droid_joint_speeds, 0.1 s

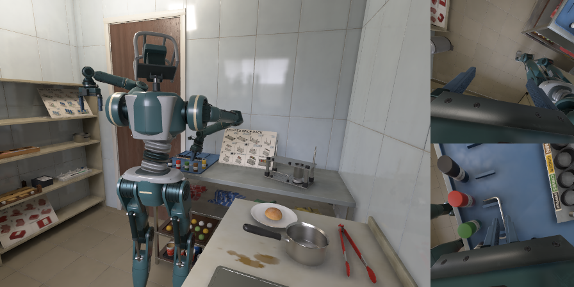R joints 82 34 -112 97 85 -45 -13, 453 -76 63, 7 33 -94, 97 -23 -1, 14. L joints 110 0 58 122 55 104 47, 154 472 425, 0 0 -100, 0 -100 0, 110. Torso joints 480. Base. Camera -1005 -458 519, 97 14 -22, 15 -99 3

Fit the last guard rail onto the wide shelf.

[-0.01, -0.04, 0.01, -0.03, 0.00, 0.00, 0.01, 0.88, 0.00, 0.00, 0.01, 0.00, 0.00, 0.00, 0.00, 0.00, 0.000, 0.000, 0.000, 0.00]
